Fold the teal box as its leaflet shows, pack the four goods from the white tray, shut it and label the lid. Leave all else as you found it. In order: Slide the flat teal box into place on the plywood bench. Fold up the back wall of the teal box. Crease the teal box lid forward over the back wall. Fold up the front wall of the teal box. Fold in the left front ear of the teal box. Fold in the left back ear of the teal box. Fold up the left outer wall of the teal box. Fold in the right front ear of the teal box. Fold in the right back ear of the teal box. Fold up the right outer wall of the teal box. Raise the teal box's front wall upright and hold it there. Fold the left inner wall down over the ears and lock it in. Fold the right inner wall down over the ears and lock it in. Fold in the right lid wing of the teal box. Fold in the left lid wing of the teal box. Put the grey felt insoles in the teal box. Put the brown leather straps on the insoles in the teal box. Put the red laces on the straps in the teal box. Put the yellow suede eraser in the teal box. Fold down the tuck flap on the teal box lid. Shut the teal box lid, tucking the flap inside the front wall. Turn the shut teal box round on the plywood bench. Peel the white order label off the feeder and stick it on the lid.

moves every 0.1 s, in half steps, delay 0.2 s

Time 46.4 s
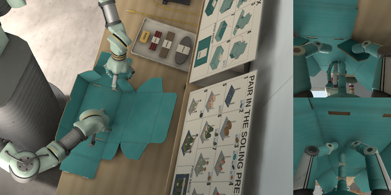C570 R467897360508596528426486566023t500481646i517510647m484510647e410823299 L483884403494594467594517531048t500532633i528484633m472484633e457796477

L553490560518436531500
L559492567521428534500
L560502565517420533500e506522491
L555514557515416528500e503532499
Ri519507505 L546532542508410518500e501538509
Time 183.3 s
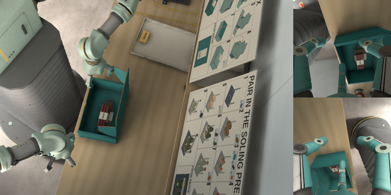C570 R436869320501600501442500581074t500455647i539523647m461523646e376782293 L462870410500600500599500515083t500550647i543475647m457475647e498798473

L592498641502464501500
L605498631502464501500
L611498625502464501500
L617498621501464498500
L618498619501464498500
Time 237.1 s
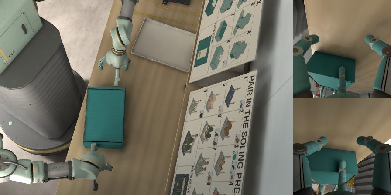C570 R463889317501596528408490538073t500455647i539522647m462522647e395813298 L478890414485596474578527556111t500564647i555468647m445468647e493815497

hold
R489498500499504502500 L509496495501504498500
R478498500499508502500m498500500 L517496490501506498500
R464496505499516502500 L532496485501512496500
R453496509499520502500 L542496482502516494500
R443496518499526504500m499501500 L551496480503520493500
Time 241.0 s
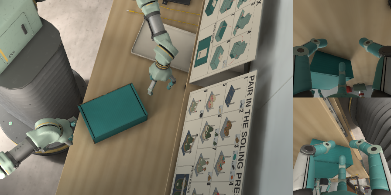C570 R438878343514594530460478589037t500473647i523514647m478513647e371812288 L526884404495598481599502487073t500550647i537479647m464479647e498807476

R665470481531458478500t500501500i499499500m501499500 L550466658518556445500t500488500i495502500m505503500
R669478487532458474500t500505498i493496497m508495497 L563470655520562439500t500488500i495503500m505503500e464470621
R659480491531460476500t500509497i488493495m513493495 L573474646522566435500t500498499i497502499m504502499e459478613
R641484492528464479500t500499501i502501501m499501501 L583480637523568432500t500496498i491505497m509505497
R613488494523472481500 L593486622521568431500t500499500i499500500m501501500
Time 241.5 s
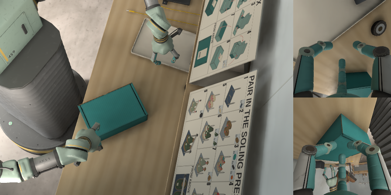C570 R468871339515584551436469570021t500480644i515509644m485509644e390814296 L537878434525596489583472452048t500534647i527484647m474485647e492800501

R585490493517478485500 L600492610522570429500t500494499i497502499m503502499
R552490495t500497501 L610496592522570429500t500494499i497502499m503502499
R525494497 L612502580522568429500t500500501i502499501m498499501
L610504564520564435500t500499500i498501500m501501500
L599506553520556441500t500501502i504498502m495497502
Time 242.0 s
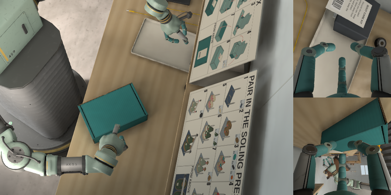C570 R485869339513577563424467556031t500476647i520512647m480512647e406816307 L558876455560578482535455418036t500529645i522487645m479488645e483804518

L579504540515546452500
L559504530512534464500t500500501m497498501
L536500519507522477500
L518498509
hold
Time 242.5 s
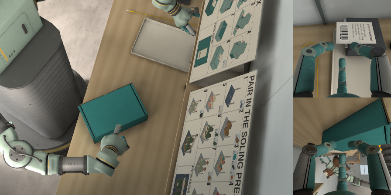C570 R485869339513577563424467556031t500476647i520512647m480512647e407817307 L573877463574560469496459409043t500530647i525486647m475485647e481809521

hold
hold
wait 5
L505502493
L513508490500502500500e513516479
L524510484
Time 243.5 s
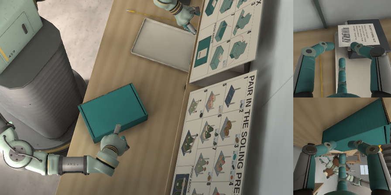C570 R485869339513577563424467556031t500476647i520512647m480512647e407817307 L574877463574559468493460409043t500530647i525486647m475485647e481810521

L533506481
R496496499 L538500481
L536496480
L525494486
hold
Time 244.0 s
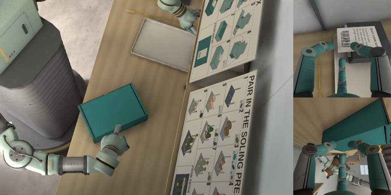C570 R485869339513577563424467556031t500476647i520512647m480512647e407817307 L580879460574559468492460409043t500530647i525486647m475485647e485812515

hold
hold
hold
Lt500494500i496502500m504502500
R496498500 L496498499i495503500m505503500
Lt500493500
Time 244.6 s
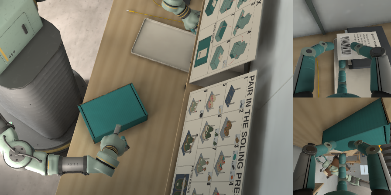C570 R485869339513577563424467556031t500476647i520512647m480512647e407817307 L583879459574559468492460409043t500530647i525486647m475485647e486812513

Lt500494500i495503500m505503500
Lt500494500i495503500m505503500
Lt500494500i495503500m505503500
Lt500494500i495503500m505503500
Lt500494500i495503500m505503500
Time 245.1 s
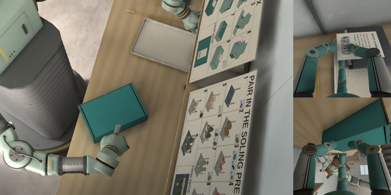C570 R485869339513577563424467556031t500476647i520512647m480512647e407817307 L583879459574559468492460409025t500520647i518490647m482489647e486812513

Lt500494500i495503500m505503500
Lt500494499i495503499m505503499
Lt500494499i495503499m505503499
Lt500494500i495503500m505503500
Lt500495500i496502500
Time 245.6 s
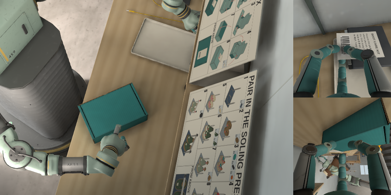C570 R485869339513577563424467556031t500476647i520512647m480512647e407817307 L583879459574559468492460409009t500511647i511494647m489493647e486812513

Lt500501500i496502500m504503500
Lt500501499i495503500m501501499
Lt500495497i496503497m506504496
Lt500491496i493504495m509505494
Lt500492497i495502496m507504496
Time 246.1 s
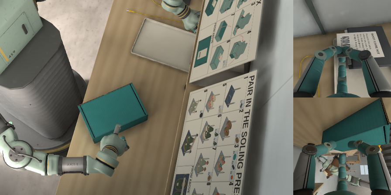C570 R485869339513577563424467556031t500476647i520512647m480512647e407817307 L583879459574559468492460409002t500509647i507497647m491495648e486812513

hold
hold
hold
hold
hold
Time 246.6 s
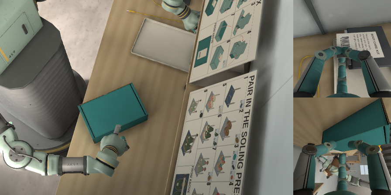C570 R485869339513577563424467556031t500476647i520512647m480512647e407817307 L583879459574559468492460409000t500507647i506496646m492495647e486812513

L496498500
hold
hold
hold
hold
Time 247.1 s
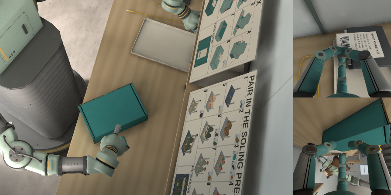C570 R485869339513577563424467556031t500476647i520512647m480512647e407817307 L583879459574559468492460409000t500507647i506496646m492495647e486812513

hold
hold
L497498501
hold
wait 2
L495484496
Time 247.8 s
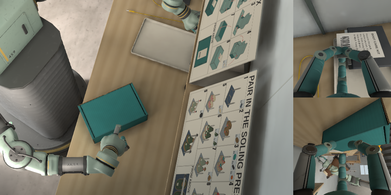C570 R485869339513577563424467556031t500476647i520512647m480512647e407817307 L583879459574559467492459409000t500507647i506496646m492495647e486812513

L494470493
L493452491
L491440490
L494418493502500505500
L489404496504498512500e500444500
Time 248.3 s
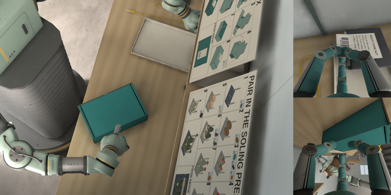C570 R485869339513577563424467556031t500476647i520512647m480512647e407817307 L583876458574559468492460409000t500506646i507496646m492495647e486809514

L460402475506492522500e499434497
L424416448509486532500e502442490
L390442421510482539500e510452476
L370464404512478539500e516454459
L363480397512476539500t500494497i494504496m508505496
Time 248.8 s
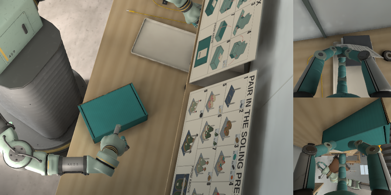C570 R485869339513577563424468556031t500476647i520512647m480512647e407816307 L577860454568568472501462408000t500506646i506496646m492495647e485798514

L360488394512476539500t500493497i493504496m509505495
L359490395511476541500m509506495
L359492395510476541500
L359492395510474539500
L359494395510474534500e526456383
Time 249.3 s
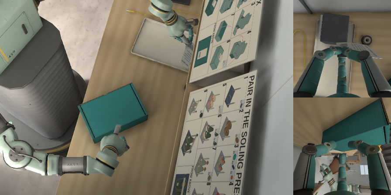C570 R485869339513577563424467556031t500476647i520512647m480512647e407817307 L552858435551585486523471407000t500506647i506496646m492495647e490790502

L357494395509474525500t500495497i495503497m506504496
L357494395507476516500
L356496397506476502500
L356498398503476493500t500495498
L354498398502474484500
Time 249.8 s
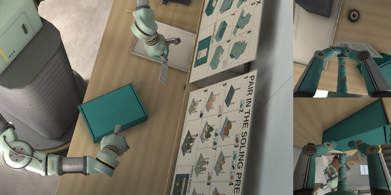C570 R485869339513577563424467556031t500476647i520512647m480512647e407816307 L526857415536593498543482411000t500506646i506496646m492495647e494782481

L354498398502474479500i495504497
L354498398502474479500
L354500398502476479500t500495497i494504496m507505496e451476301
L354500398502476479500i495504497m506505497
L357502399503476477500
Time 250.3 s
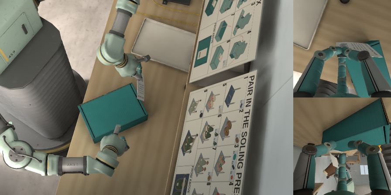C570 R485869339513577563424467556031t500476647i520512647m480512647e407816307 L499857395545589507555479419000t500506647i506496646m492495647e492777449

L369508408502476479500
L385518421500480483500
L420530448501486487500i495503497
L454538470
L480534490
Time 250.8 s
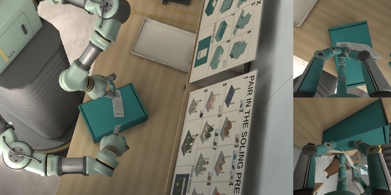C570 R485869338513577563424467556031t500476647i520512647m480512647e407816307 L475859377555582516563472428000t500506647i507496646m492495647e477777416

hold
hold
hold
hold
hold
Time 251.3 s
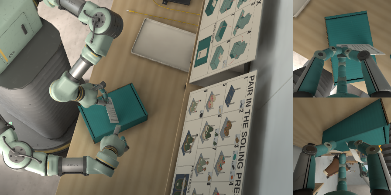C570 R485869338513577563424467556031t500476647i520512647m480512647e407816307 L471864375556581517564471429000t500506646i507496646m492495647e475781412

hold
hold
L501498507
hold
hold
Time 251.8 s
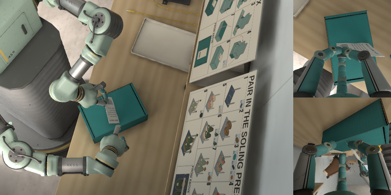C570 R485869338513577563424467556031t500476647i520512647m480512647e407816307 L471864374556581517564471429000t500506646i507496646m492495647e475781412

L500498504
hold
hold
L499510504
L495522502
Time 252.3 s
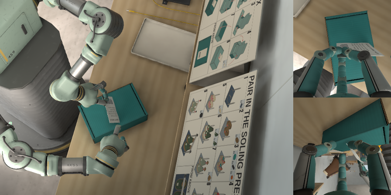C570 R485869338513577563424467556031t500476647i520512647m480512647e407816307 L471864375556581517564471429000t500506646i507496646m492495647e475781413

L490532503
L485536500
L481536499
L479536498
L479534498
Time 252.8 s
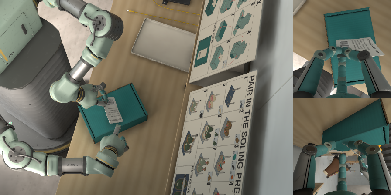C570 R485869338513577563424467556031t500476647i520512647m480512647e407816307 L470869375556581517564471429000t500506646i507496646m492495647e475785410

L481532499
L487522499
L493512501
hold
hold
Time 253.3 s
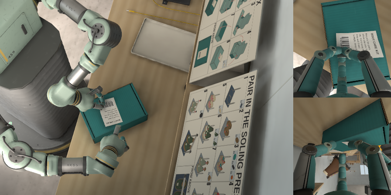C570 R485869338513577563424467556031t500476647i520512647m480512647e407816307 L467875374556581517564471429000t500506646i507496646m492495647e474790407

hold
hold
L497498503500498500500
L495498502500496500500
L493498501500492500500
L493496501500490500500
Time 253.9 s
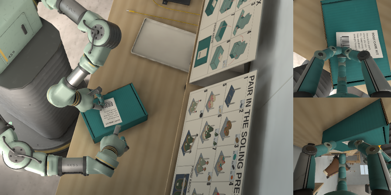C570 R485869338513577563424467556031t500476647i520512647m480512647e407816307 L466876374556581518564471429000t500506646i507496646m492495647e473790407

L494496504498490499500
L494496504498492499500
hold
L497498503500496500500
hold
